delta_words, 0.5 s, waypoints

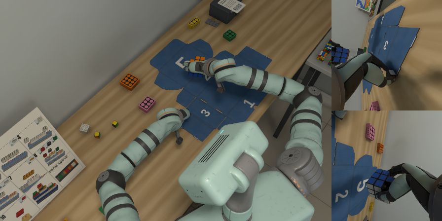R 112 1027 856, 10 71 70, -99 0 15, 50, tips 13 9 104, 20 72 105, 5 72 105. L 42 1167 695, -23 94 25, -74 0 -67, 7, tips 13 -25 104, 13 -51 105, 6 -37 60. Base. Camera 1185, -1 84 54, 100 1 0

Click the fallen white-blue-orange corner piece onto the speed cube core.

R left 1 up 1 near 1 close 15t504541486i498477496m499478494 L right 0 close 7t501489497i502510497m500500495 B500500500
